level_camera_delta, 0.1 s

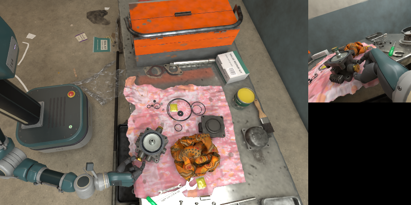R -54 828 101, 54 46 71, 84 -27 -47, 20, tips 16 22 124, 15 72 125, 7 44 75, -10 41 66, -22 39 60. Camera 862, 1 91 41, 100 -2 0

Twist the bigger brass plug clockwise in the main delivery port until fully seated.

R499500501501502500501t500500500i500501500m500500500r500500500l500500499
